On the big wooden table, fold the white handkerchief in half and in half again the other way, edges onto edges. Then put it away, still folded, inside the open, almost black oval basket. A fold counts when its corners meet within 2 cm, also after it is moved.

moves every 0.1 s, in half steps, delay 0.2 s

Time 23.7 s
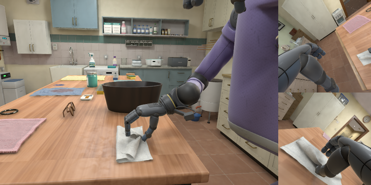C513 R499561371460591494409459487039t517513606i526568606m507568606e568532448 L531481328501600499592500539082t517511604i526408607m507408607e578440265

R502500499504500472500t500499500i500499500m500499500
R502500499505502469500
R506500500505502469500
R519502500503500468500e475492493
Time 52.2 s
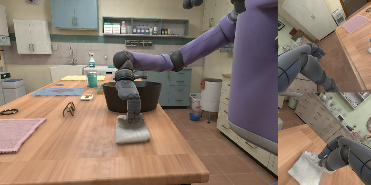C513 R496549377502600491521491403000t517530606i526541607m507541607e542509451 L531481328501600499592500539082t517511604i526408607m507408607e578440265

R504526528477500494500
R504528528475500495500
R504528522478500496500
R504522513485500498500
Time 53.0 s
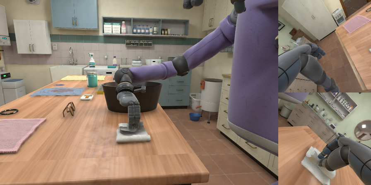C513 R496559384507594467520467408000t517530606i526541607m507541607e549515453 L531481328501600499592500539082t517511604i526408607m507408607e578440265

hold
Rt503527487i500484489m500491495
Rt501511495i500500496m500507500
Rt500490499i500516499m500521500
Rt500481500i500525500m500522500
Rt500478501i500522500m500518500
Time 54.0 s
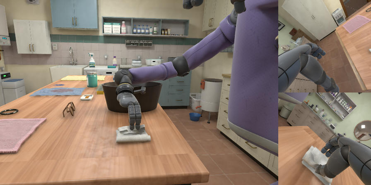C513 R496559384508594467520466408038t517513606i526567607m507567607e549515453 L531481328501600499592500539082t517511604i526408607m507408607e578440265

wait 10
R503496497504500501500
R503496497511500503500
R503498495516500504500
R503498495516500504500
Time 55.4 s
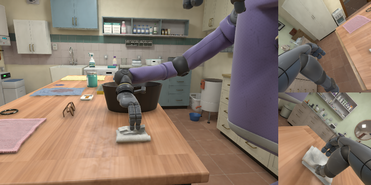C513 R496559384507595469520468407041t517513606i526568607m507568607e549515453 L531481328501600499592500539082t517511604i526408607m507408607e578440265

R503498495511500503500
R503498497507500502500
hold
hold
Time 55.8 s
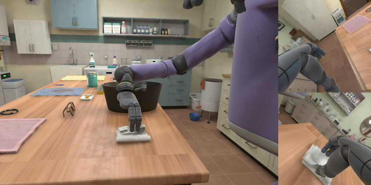C513 R496560384505598479521478405041t517513606i526568607m507568607e547513453 L531481328501600499592500539082t517511604i526408607m507408607e578440265

R504496499507500502500
R503496497516500504500
R503494497525500505500
R503496497529500506500
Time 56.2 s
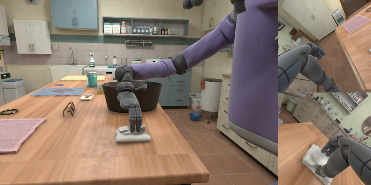C513 R497560384504598481521481404041t517513606i526568607m507568607e547513454 L531481328501600499592500539082t517511604i526408607m507408607e578440265

R503496495531500507500
R505498494531500507500
R505498494527500506500
R503498497523500506500
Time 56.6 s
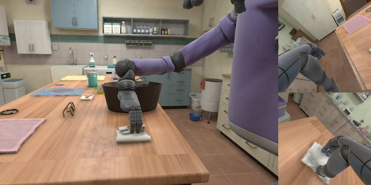C513 R496560383499600505522505402041t517513606i526568607m507568607e544510452 L531481328501600499592500539082t517511604i526408607m507408607e578440265

R503500497516500504500
R504504493509500503500
R507504488504500501500
R507500483
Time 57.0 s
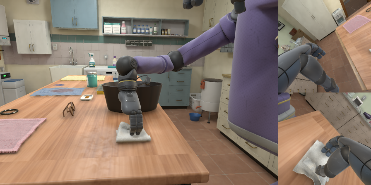C513 R496560383496598519521519404041t517513606i526568607m507568607e541509450 L531481328501600499592500539082t517511604i526408607m507408607e578440265

R505498482
R505496482
R505494484
R506490486
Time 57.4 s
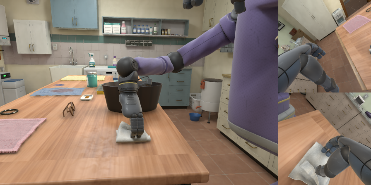C513 R497561380495598521521521405041t517513606i526568607m507568607e540510447 L531481328501600499592500539082t517511604i526408607m507408607e578440265

R505486490e493492496
R505484496
hold
R502494499
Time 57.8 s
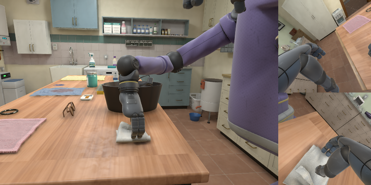C513 R498559378495598521521521405041t517513606i526568607m507568607e539510446 L531481328501600499592500539082t517511604i526408607m507408607e578440265

hold
hold
R501492502498500501500
R500486508496500499500
R499476517491500499500
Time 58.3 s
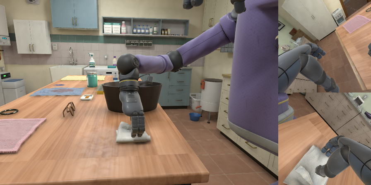C513 R498558378495598521521521405041t517513606i526568607m507568607e539509446 L531481328501600499592500539082t517511604i526408607m507408607e578440265

R498472528489500497500
R494476542484500496500
R492484550482500497500
R492492550485500498500
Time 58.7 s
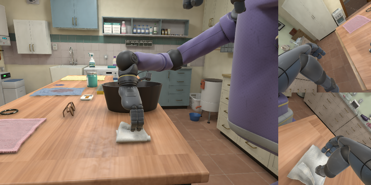C513 R497554381497599515521515403041t517513606i526568607m507568607e540507450 L531481328501600499592500539082t517511604i526408607m507408607e578440265

R493496544487500498500
R497498530491498497500
R499498517494500500500
R500498506498500501500
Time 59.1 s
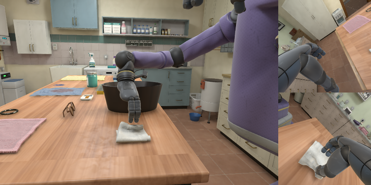C513 R495553390499600504521504402041t517513606i526568607m507568607e544505458 L531481328501600499592500539082t517511604i526408607m507408607e578440265

hold
R504496499
hold
R504498499t500496500i500503500m500503500
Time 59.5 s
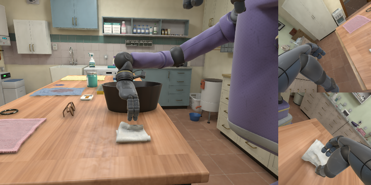C513 R494553394500600500522500402040t517513606i526568607m507568607e545505459 L531481328501600499592500539082t517511604i526408607m507408607e578440265

R504504499496500499500
R506510500491500497500t500497500
R506520500484500496500
R506528500480502496500
R508530500484500496500
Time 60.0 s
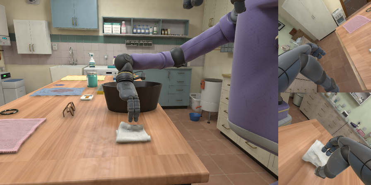C513 R495554394501600497522497402046t517509606i526571607m507571607e546506459 L531481328501600499592500539082t517511604i526408607m507408607e578440265

R506526498494500500500
R503520497
R504514499
hold
